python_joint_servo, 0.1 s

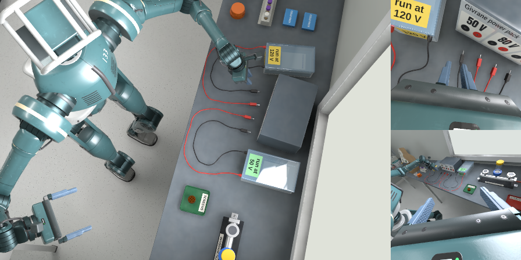R joints -20 62 66 114 -52 90 -31, 321 -383 1210, 51 76 -41, 82 -58 -6, 110. L joints 39 57 -41 103 -136 84 56, 519 373 918, 40 18 -90, 41 -91 0, 24. Torso joints 426. Base. Camera 703 -317 2374, -17 26 -95, 87 50 -2
right.servo_j([-0.345, 1.078, 1.147, 1.991, -0.906, 1.566, -0.547])
right.gripper.move(0.110)
left.servo_j([0.675, 0.992, -0.710, 1.795, -2.368, 1.460, 0.984])
left.gripper.move(0.024)
torso.move(0.426)
base.move(0.000, 0.000, 0.000)

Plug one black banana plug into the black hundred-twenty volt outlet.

left.servo_j([0.680, 0.988, -0.712, 1.791, -2.369, 1.466, 0.982])
